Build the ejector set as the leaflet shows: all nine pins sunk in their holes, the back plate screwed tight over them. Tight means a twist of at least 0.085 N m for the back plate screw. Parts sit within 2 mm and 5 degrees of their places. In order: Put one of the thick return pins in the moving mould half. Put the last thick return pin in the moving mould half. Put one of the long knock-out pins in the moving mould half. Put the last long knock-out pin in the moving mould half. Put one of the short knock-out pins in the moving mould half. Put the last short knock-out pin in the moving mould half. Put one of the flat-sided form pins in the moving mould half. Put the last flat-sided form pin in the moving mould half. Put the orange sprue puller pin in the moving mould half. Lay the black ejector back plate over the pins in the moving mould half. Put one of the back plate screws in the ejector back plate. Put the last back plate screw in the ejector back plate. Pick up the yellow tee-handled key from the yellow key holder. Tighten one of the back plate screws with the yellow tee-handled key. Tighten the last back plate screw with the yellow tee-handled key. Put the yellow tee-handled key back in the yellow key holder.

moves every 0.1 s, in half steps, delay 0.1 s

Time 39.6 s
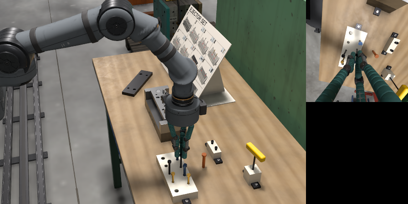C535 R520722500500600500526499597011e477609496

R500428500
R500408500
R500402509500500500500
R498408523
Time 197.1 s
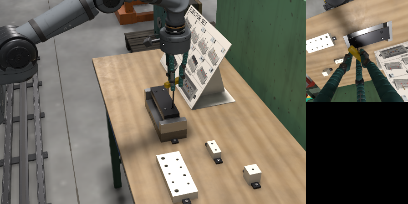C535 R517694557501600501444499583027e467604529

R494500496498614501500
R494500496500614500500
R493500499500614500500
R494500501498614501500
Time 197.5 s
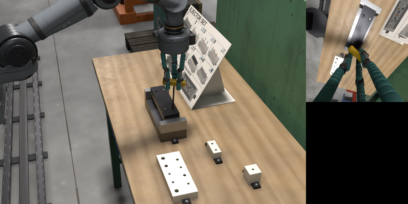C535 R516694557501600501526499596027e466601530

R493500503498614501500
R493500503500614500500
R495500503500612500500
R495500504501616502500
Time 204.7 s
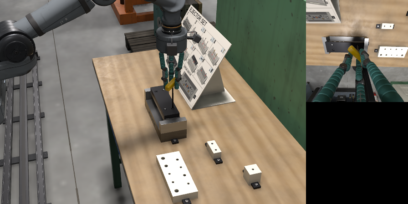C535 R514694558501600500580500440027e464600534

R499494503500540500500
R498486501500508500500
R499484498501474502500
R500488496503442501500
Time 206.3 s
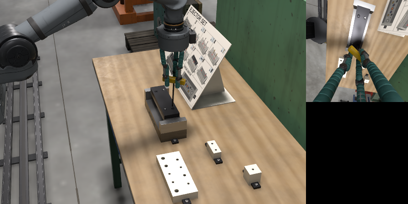C535 R516691557500600501521499598027e466601529

R504498505500384500500
R503498505500386500500
R503500505500388500500
R503500505500388500500
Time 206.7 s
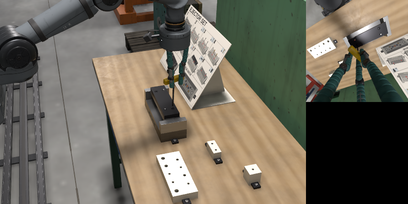C535 R517691558501600501439500579027e467603529

R501500506500386500500
R498500505500386500500
R498500505500384500500
R496500506500388500500
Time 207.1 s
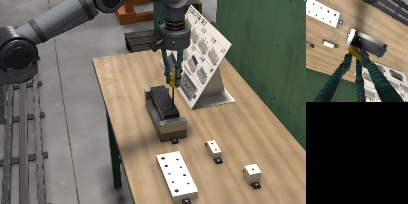C535 R517691559501600501401501515027e467604529

R495500504500386500500
R495500503500390500500
R496498500500406500500
R496500500500428500500
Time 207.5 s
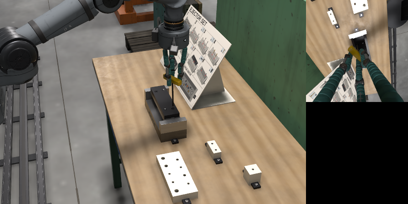C535 R516691560501600501432501427027e466604529

R496504502498458501500
R498510501
R500510500500498500500
R500508500
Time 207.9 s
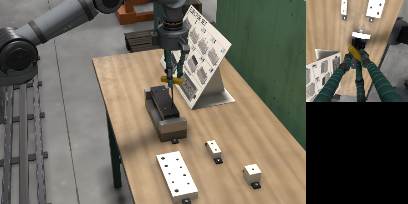C535 R515692560500600500460500408027e466605529

R500508500
R500508500
hold
hold
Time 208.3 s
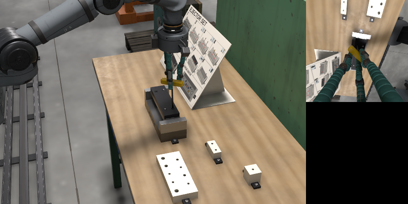C535 R515694560501600500461501408027e467605529

R500500500
hold
R500500500500504500500
R503500501500528500500
R504500500500556500500
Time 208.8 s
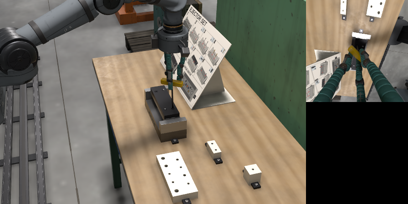C535 R515694560501600500457501410027e467605529

R505500497502584499500
R505500497502604499500
R505500497500610500500e503508497
R505500496500610500500
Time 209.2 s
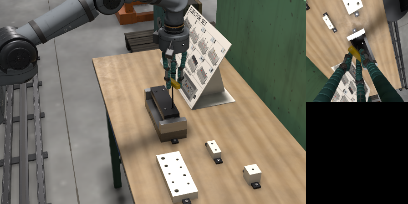C535 R516694559500600501410501457027e467605529

R504500494500612500500
R503500492500614500500
R502500495500612500500
R499500494499610498500
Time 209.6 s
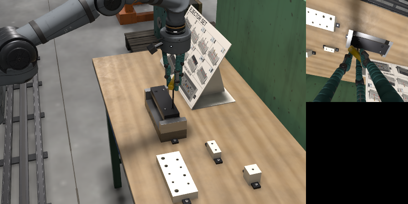C535 R517694558500600501408500540027e468606529

R497500495497610499500
R497500495498612501500
R496500495500612500500
R494500496500612500500
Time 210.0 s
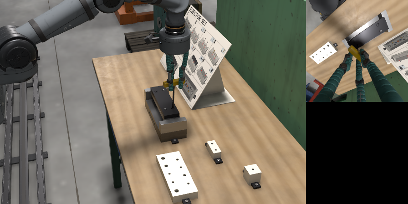C535 R517694557500600501460500591027e467604529

R494500496500612500500
R493500499500614500500
R494500501498612501500
R494500501498612501500
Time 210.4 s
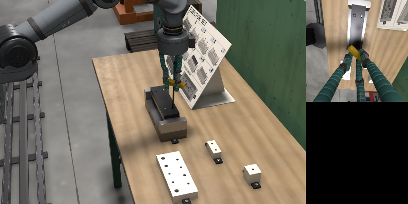C535 R515694556501600501543499590027e466601529

R493500503500612500500
R493500503500612500500
R495500504501612502500
R496500506501612502500
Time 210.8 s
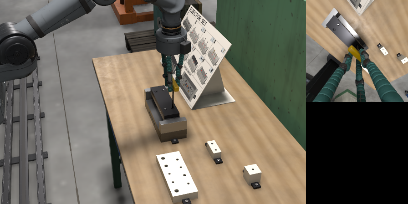C535 R514694557501600501599499516027e465599531

R497500508498612501500
R497500508498612501500
R499500507500612500500
R500500504502608499500
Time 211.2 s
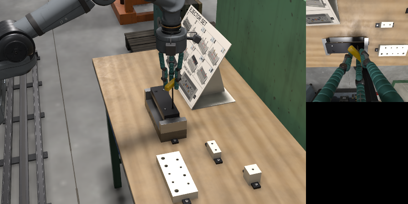C535 R514694559501600500577499436027e464600534

R502500504502594499500
R502500504501574502500
R501500502501542502500
R498500501500514500500
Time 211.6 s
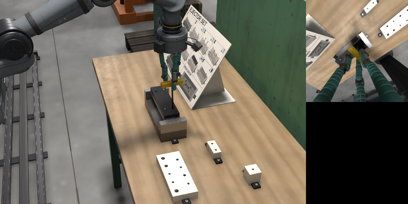C535 R515694559500600500528500404027e464602536

R498500501
hold
R498500501500500500500
R498500501500486500500
R497498499500474500500
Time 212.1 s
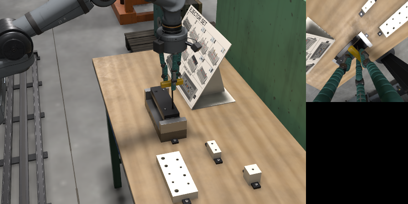C535 R515694559501600500524500403027e463602536

R497492499501480502500
R501486497501492502500
R508478490501492497500
R518472476500486496500
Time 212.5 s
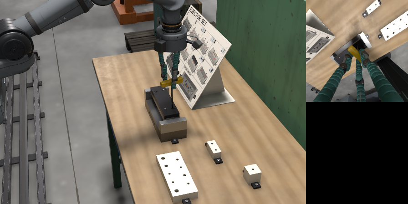C535 R514693559500600500536500407027e463601535

R528480456499480494500e510482465
R541494441498474492500
R548500432498470492500
R548500432498470490500
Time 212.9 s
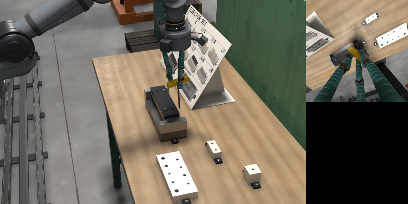C535 R520689551505600500550497413027e465597529

R547500434497470488500
R545498435497470488500
R544500433496470491500
R546500432494472492500
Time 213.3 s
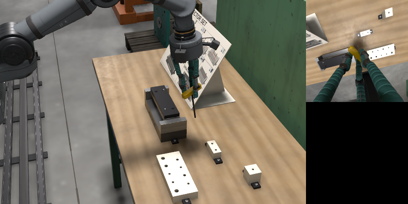C535 R531689536513599500568491427027e468596519

R547500434493472490500
R546500437495470489500
R547498434493470490500
R546498432493470490500
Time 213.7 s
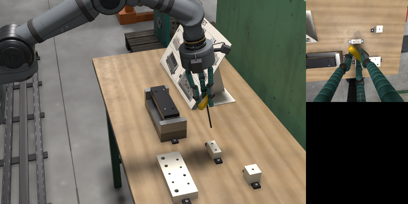C535 R541689521520598499582483445027e471598510

R547500434493472490500
R547500434493472490500
R547500434490470489500
R545504435490472489500
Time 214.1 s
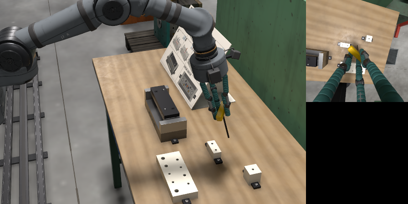C535 R551689506527596499590474466027e475602501

R541520441489472490500
R535538453489472490500
R521554475491474491500
R509562491491476491500
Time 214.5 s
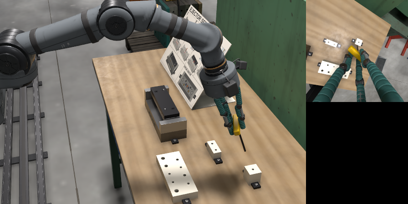C535 R560693493534594497593466489027e478608493

R502552499493484494500
R498536501497494497500
R498520501
R498510501
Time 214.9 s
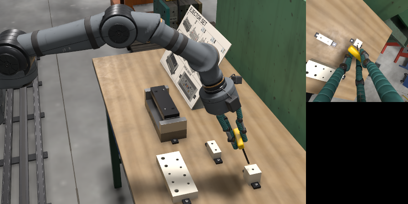C535 R561704492539592497592462502027e479612492

hold
hold
hold
R511506499
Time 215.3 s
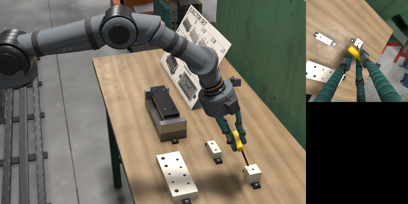C535 R561706492539592497592461502027e479613492

R518514496
R518520496
R514518498
R510516498
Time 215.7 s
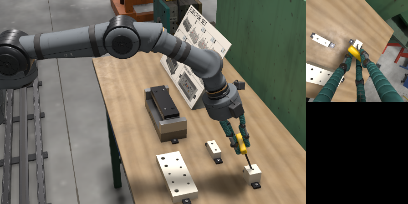C535 R564709492538592497592462502027e480619491

R504514500
hold
R500504500
hold
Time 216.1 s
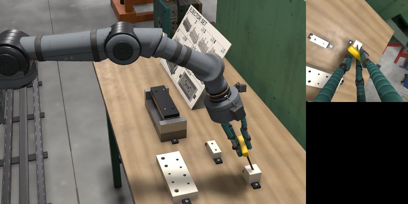C535 R565710492539592497592461502027e481624491

hold
R497500499
R497498497
R499502498500500500500
R501508497
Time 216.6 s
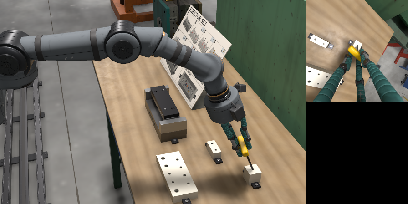C535 R565710492539592498592461502027e481622491

hold
R502508499
hold
hold
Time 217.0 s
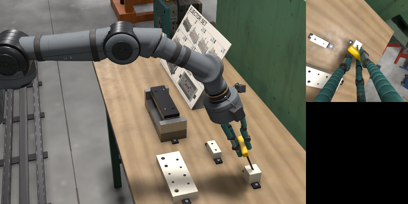C535 R565711491539592498592461502027e481623491

R499502498
R499498498
R502502499
R504508498
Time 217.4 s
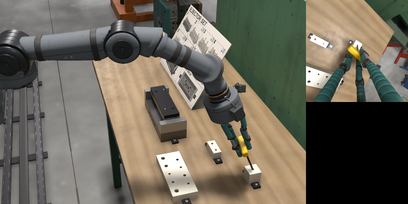C535 R565711491539592498592461502027e481622491

hold
hold
hold
R499502498
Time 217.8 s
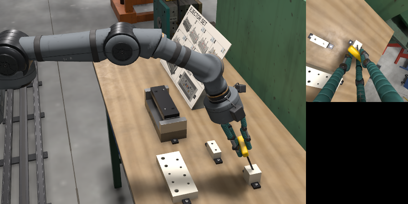C535 R565711491539592498592461502027e481624491

R496498495
R498502496
R500508496
hold
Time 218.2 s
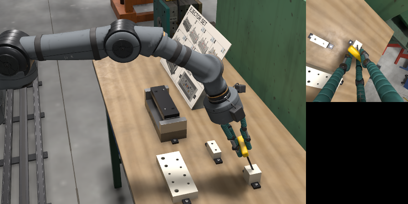C535 R565711491540592498592461502027e481622491

hold
R501508497
hold
hold
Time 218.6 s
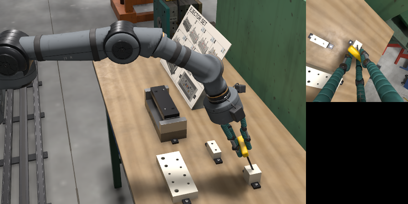C535 R565711491540592498592460502027e481623491

R499502494
R498498492
R500502491
R503508492
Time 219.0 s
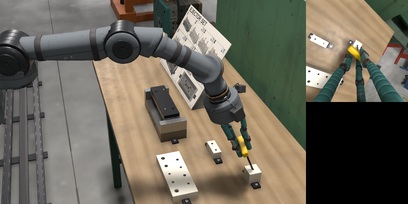C535 R565711491539592499592461502027e481622490

hold
hold
R500502496
R497498497
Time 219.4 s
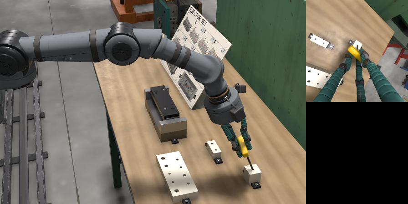C535 R565711491539592499592461502027e481623490

R498502496
R500508496
hold
hold
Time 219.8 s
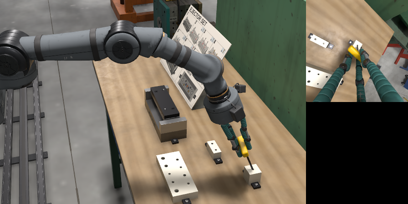C535 R565711491540592499592460502027e481623490

R498502492
R495498489
R497502488
R499508487
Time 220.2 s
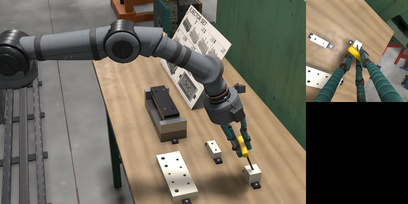C535 R565711491540592499592460502027e481621490

R499508489
hold
hold
R499502489
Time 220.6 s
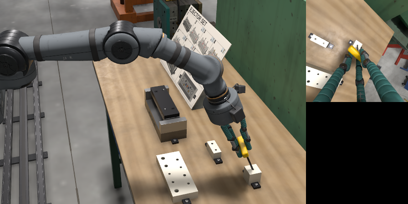C535 R565711491540592500592460502027e481622490

R499498489
R502502490
R504508489
hold
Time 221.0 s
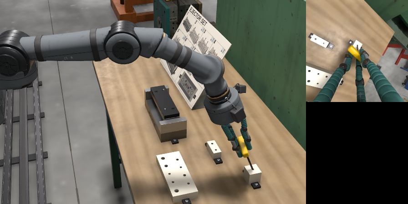C535 R565711491539592500592461502027e481623490

hold
hold
R501506497496502500509
R500504504
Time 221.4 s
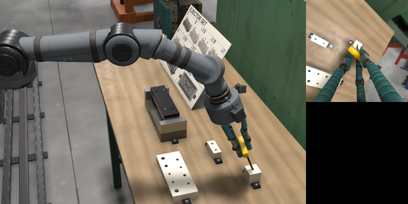C535 R565711491539592500592461502027e481624490

R507502506497502497500
R518500505498500496500
R528500503500500491500
R538502502501500484507
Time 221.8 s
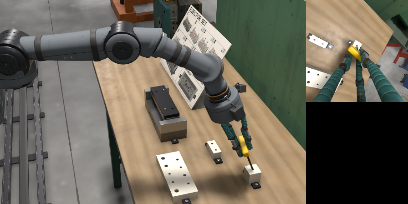C535 R565710491540592497592460501028e481624491

R546506503500500480505
R548510504499500478500
R550514503501498478500
R549516501501498478490
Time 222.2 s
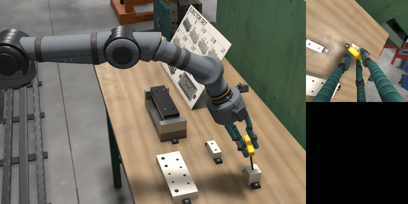C535 R570711492546588497589454501033e481627492

R539514499500498480490
R529510500500500485490
R522502501501500488500
hold
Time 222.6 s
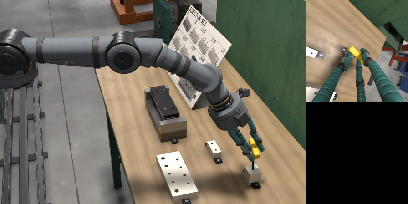C535 R574714492552585497585448501035e481630492

hold
hold
hold
hold
R520506504503496492500
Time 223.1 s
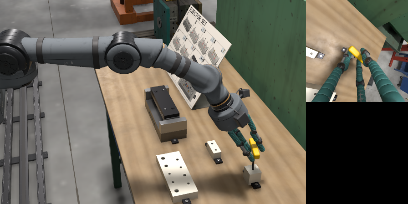C535 R574714492552585498585448501035e481630491

R520514504507494490510
R517516503507496490507
R511514504501496493510
R502508504494490496500
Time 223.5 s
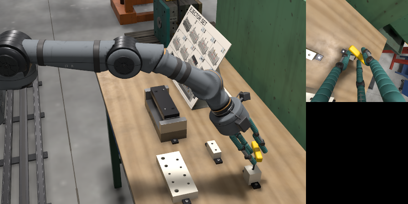C535 R576717492555584501584445501042e481632489

R500498500488480499500
R501498497482470499500
R500500496478464499500
R500500500479468498500
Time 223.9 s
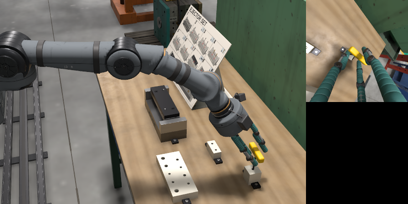C535 R576717492555583502581446522047e481633489

R500498500484476499500
R500500500491486500500
hold
hold
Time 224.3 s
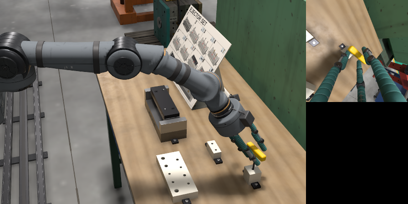C535 R576717491555583502576449540047e481632488

hold
hold
R500500500500500500510
R500500500
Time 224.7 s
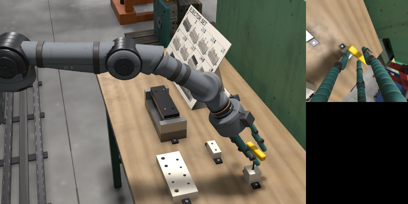C535 R576717492555583502576449540047e481633488

hold
hold
R498498501
R491486500
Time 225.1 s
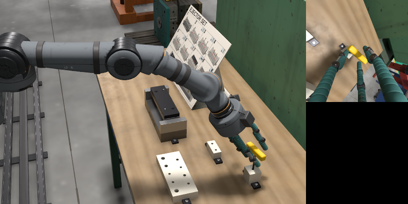C535 R576717492555583502576449540057e481633488

R480468500
R464450499501500506500
R453442498500500513500
R444444497498500521500e485430491
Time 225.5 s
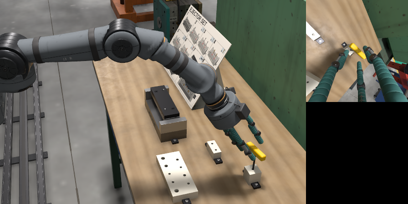C535 R571709491553584502577450540057e480620487

R437452498499500527500
R440460495500500529500
R446468497499500527500
R458478500499500522500
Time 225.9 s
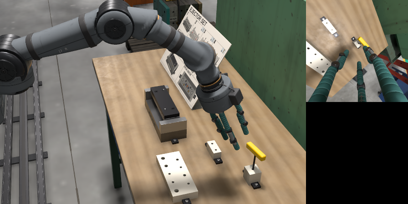C535 R558699491538593501584465540057e477606486

R471484500500500515500
R486492498
R495498498
hold
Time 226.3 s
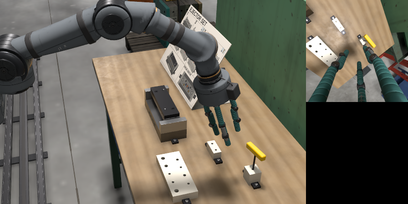C535 R553696491530595502587472540057e476603486

R500500500
hold
hold
hold
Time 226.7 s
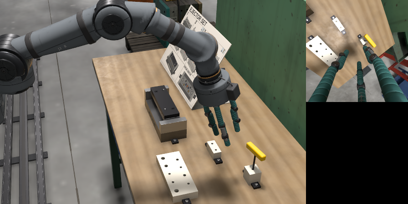C535 R552696491530596501587472540057e476603486

hold
hold
hold
